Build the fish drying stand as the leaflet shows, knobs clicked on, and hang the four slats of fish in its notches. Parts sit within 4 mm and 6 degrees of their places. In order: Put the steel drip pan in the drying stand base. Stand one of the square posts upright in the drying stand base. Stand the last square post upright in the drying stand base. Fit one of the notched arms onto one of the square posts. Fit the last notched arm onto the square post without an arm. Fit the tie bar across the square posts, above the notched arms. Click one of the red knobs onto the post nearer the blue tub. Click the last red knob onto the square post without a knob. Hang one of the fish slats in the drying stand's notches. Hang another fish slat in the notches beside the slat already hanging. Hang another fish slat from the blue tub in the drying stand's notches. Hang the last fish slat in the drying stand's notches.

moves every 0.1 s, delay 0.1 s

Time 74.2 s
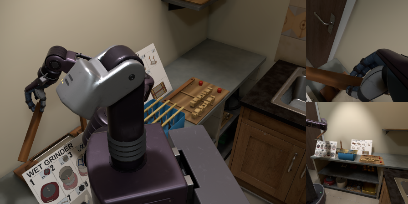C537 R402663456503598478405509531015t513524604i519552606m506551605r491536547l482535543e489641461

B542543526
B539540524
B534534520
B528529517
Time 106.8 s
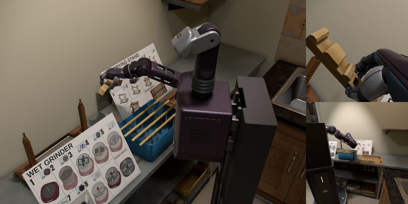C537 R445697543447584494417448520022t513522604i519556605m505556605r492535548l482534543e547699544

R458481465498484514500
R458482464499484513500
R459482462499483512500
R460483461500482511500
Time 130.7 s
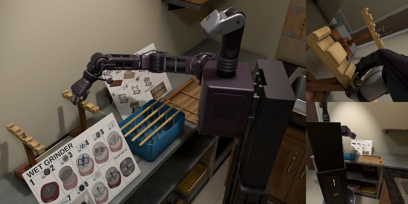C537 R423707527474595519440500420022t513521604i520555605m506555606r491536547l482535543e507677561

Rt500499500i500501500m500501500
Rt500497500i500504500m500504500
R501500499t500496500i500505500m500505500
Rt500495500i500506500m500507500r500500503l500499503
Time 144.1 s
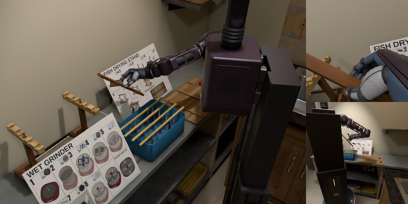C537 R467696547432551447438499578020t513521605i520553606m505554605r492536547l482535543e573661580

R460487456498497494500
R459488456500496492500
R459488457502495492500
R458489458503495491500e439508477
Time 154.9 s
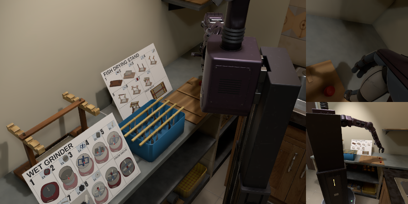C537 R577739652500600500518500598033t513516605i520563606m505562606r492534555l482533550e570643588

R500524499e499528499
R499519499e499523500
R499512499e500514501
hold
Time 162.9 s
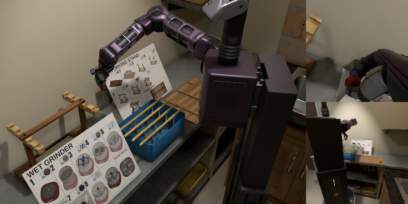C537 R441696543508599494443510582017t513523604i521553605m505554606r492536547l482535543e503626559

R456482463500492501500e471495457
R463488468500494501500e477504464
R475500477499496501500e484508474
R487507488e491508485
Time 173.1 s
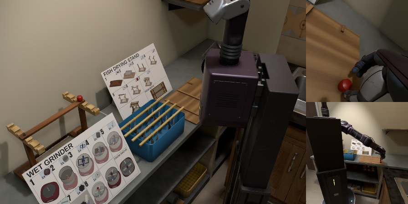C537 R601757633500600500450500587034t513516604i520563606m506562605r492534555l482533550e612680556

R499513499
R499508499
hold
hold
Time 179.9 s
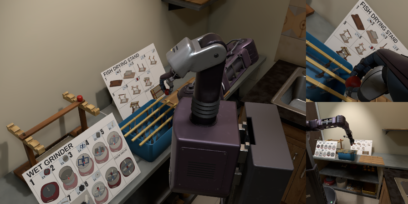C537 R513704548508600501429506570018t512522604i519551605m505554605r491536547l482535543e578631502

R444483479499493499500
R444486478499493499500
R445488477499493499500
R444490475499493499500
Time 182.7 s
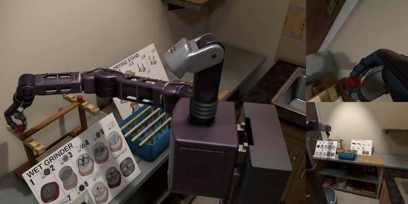C537 R379694471513599500402513518018t512522604i519551605m505554605r491536547l482535543e463648475

hold
hold
hold
R503500499
hold
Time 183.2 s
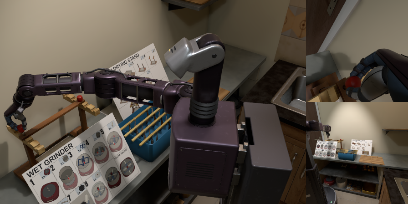C537 R379694471512599500402512518018t512522604i519551605m505554605r491536547l482535543e463648475

R503499499
hold
hold
R501503500
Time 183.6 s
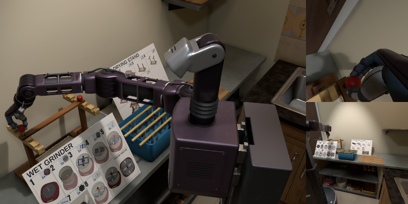C537 R379694471512599500402512518018t512522604i519551605m505554605r491536547l482535543e464648476

R501506501
R501508501
R501508500
R501508499
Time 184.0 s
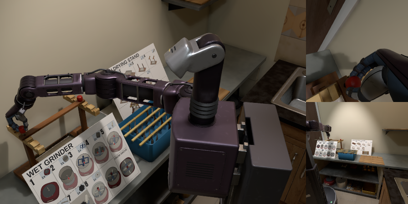C537 R379697472512599500402512518018t512522604i519551605m505554605r491536547l482535543e464650476

R500508498
R501508498
R501508499
R501505499
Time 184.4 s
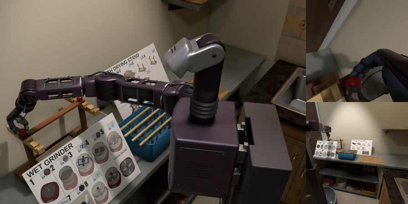C537 R379700472512599500402512518018t512522604i519551605m505554605r491536547l482535543e464652475

R501503499t503512498
R501499499
R501495499
R501494499
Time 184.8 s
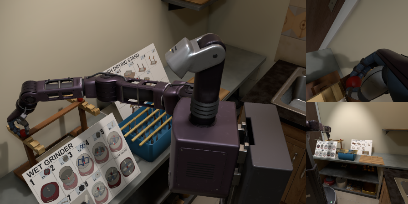C537 R379700472512599500402512518018t512522605i519551605m505554605r491536547l482535543e464652475

hold
hold
hold
hold
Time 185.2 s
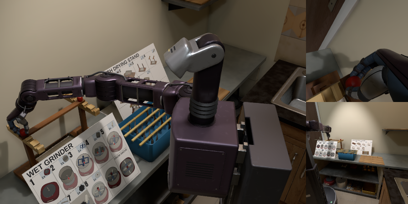C537 R379699472512599500402512518018t512522605i519551605m505554605r491536547l482535543e464651475

R501499499
R501500499t501509497i500494498m500497499
Rt500503500i500498500m500499500
R502500498t500499500i500501500m500501500
Rt500497500i499503500m500503500
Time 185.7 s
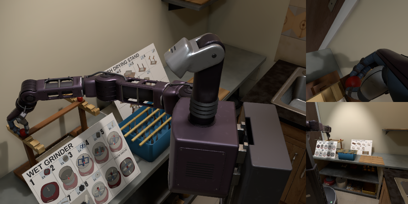C537 R379700472512599500402512518019t512521605i520552605m505555605r491536547l482535543e464651475

Rt500495500i499505500m500505500
Rt500493500i500510500m500508500r500500503l500500502
R501499499t500496500m500505500r500499503l500499503
Ri501505500r500498506l500498505
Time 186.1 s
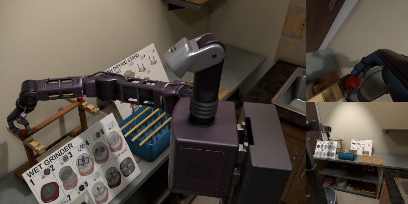C537 R379700472512599500402512518030t512517605i519558605m505560605r491536548l482535543e464651476

Rt501501499r500499503l500499503
Rr500500503l500500502
R501497499r500500502l501500501
R502487499r500499502l501500501
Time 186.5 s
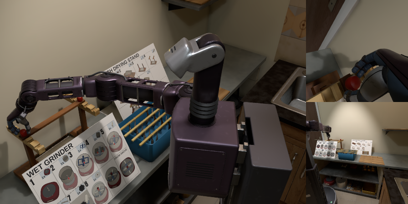C537 R379700472512599500402512518034t513516604i520563605m505563605r492534553l482533548e464651475

R505477500501501501500t500504500i500495500m500495500r500499502l501500502
R519476505503502502500
R536484510504503503500t500504500i500494500m500495500r500500501e529493546
R549494515505504504500t500504500i500495500m500495500
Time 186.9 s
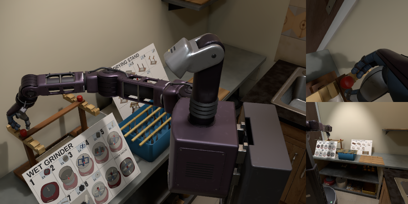C537 R382693473511599501402511519028t513519604i520559605m505559605r492533555l482533550e467649481

R555500516505505504500
R555502517504505504500t500503500m500498500
R555503517504506503500i500498499m500498499
R555502519503506502500i499500500m501500500
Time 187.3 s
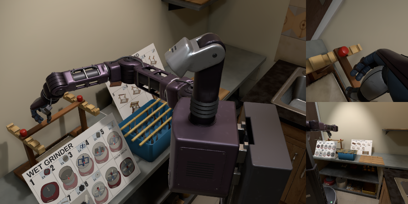C537 R402692480505600508403503526019t513522604i520554605m505554605r492533556l482533550e484649500

R555501521501506502500t500502500i500499500m500499500
R554499523500506502500t500507498i500497499m500497499r500500498l500500499
R554498523499506501500t499501500i500501500m500501500r500501500l500499500
R554497523499506501500
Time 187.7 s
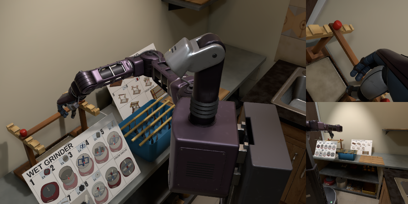C537 R426692490501600510406498535012t513527603i520552605m505552605r492534555l482533549e509648514

R553498523499507501500r500500501l500500501
R553499523498507501500
R552499523498506500500t500499500
R552502523498506500500
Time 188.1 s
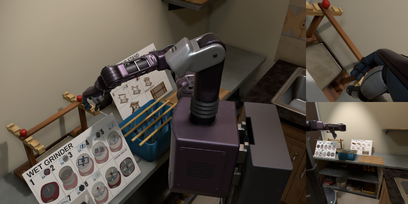C537 R445691499500600508410496542017t512525604i520554605m506555605r492534556l482533550e526645518

R552505523499506500500
R552509522499506501500e560484490
R551512521499505501500e556488485
R550517520498505500500
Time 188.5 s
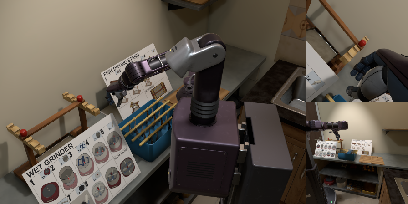C537 R466693508499600506413496550018t512524604i520555605m506555605r492534556l482533550e550638516

R549521519498505500500
R548524519499505500500
R546527517499504500500
R544530516499503499500
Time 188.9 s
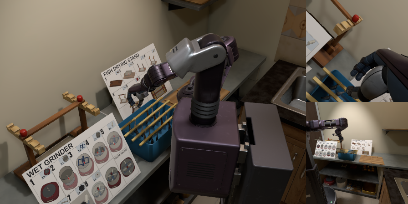C537 R486701517499600504417497556018t512524604i520555605m506555605r492534556l482533550e569633508

R543533515498503499500e523503485
R541535515498503499500e520510487
R539536514499503500500e516513489
R533531511499503499500
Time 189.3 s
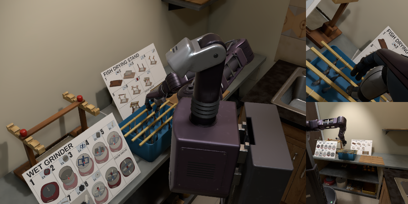C537 R504715523499600501420499559018t512524604i520555605m506555605r492534556l482533550e579634502

R525524507
R513514504
R505506501
hold
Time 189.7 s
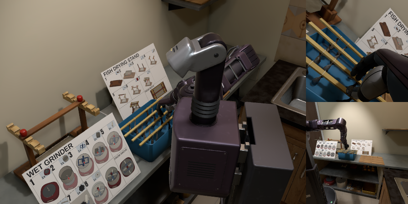C537 R515725527500600500421500561018t512524604i520555605m506555605r492534556l482533550e583637499

R499499499
hold
R498502499
R496510500
R495518501500501500500
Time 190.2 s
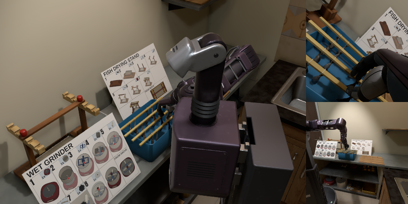C537 R515726527500600501421500561018t512524604i520555605m506555605r492534556l482533550e583639500

R495521501
R496521500
R497520499
R498516499
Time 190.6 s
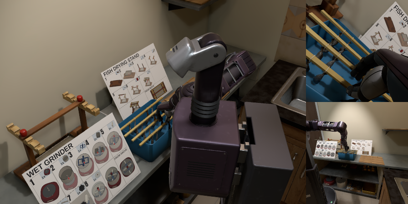C537 R514735528500600500422500562018t512524604i520555605m506555605r492534556l482533550e581647501

R499509499
hold
R499500499499500500500
R499499499t500504500i500495500m500495500
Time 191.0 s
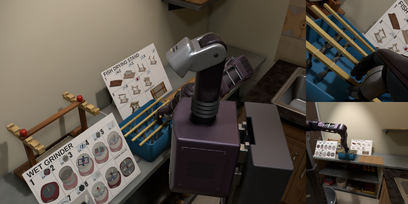C537 R514738528500600500422500562018t512524604i520555605m506555605r492534556l482533550e581649501

hold
Rt500504500i500495500m500495500
Rt500504500i500495500m500495500
Rt500504500i500495500m500495500
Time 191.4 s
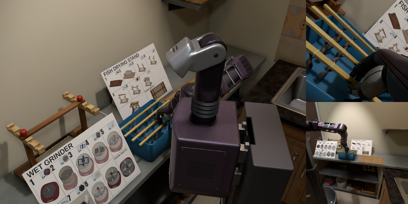C537 R514738528500600499422500562010t512528604i520550605m506550605r492534556l482533550e580649501

Rt501500500i500497500m500499500
Rt501505499i500498499m499498499r500500499l500500499
Rt501510496i499497498m499497497r500500497l500500498
Rt501514495i499495497m499495497l501500498
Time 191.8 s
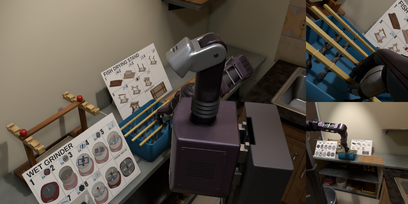C537 R514738528500600500422500562007t513528605i520547606m505548606r492534555l482533550e580648501

Rt501512496i499495498r500500497l501500498
R499496499i499493498m500494498l501500498
R499487499r500500498
R499476499r500500498l500500498
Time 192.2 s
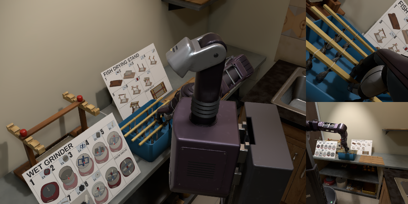C537 R514736528500600500422500562006t513529604i520547605m505548605r492534552l483533547e581647501

R499463499
R499456498i498494498r500500498l500500498
R499453498
R498456499
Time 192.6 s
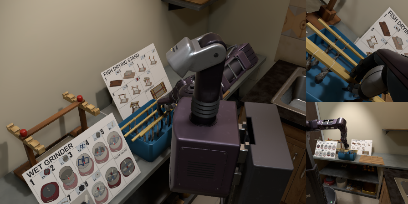C537 R514722528500600500422500562006t513529604i520547606m505548605r492534550l482533545e582636500

R498465499r500501498l500501499
R498476499
hold
R499497499
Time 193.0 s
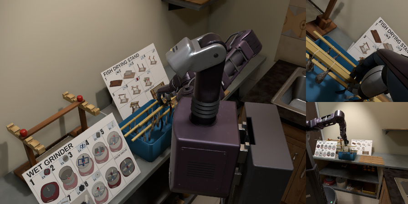C537 R514709528500600500422500562006t513529604i520547606m505548605r492534548l482534544e581623498

hold
Rr499501499l500501499
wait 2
R498500499
hold
R498500500
hold
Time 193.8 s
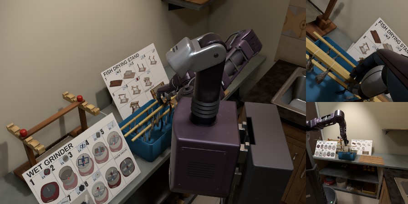C537 R514709528500600500422500562006t513529604i520547606m505548605r491535547l482535543e581622498

hold
hold
R491494501
R481488504
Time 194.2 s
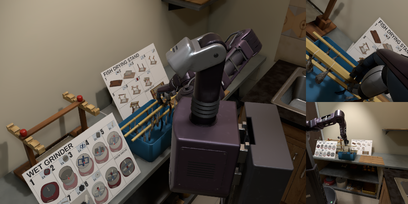C537 R513708528500600500422500562006t513529604i520547606m505547605r491535547l482535543e580622498

R470480507
R463475509
R459472510e474489513
R459472511
